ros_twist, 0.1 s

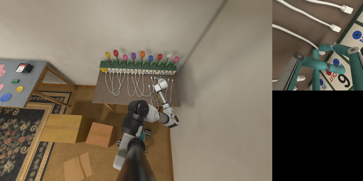R -101 -776 867, 13 -63 -77, 15 -75 64, 34, tips 0 54 154, 4 7 197, -8 0 197. Base. Head -72 66. Camera -14 -66 1992, 13 -38 -91, -95 -31 0

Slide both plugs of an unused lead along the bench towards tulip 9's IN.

twist: {linear: {x: 0.008, y: 0.004, z: -0.002}, angular: {x: 0.00, y: 0.00, z: 0.00}}
gripper: {position: 0.019}
thumb: {thumb_x: 0.000, thumb_y: 0.000, thumb_z: 0.000}
index: {index_x: 0.000, index_y: 0.000, index_z: 0.000}
middle: {middle_x: 0.000, middle_y: 0.000, middle_z: 0.000}
cmd_vel: {linear: {x: 0.000, y: 0.000}, angular: {z: 0.00}}
head: {pan: 0.00, tilt: 0.00}
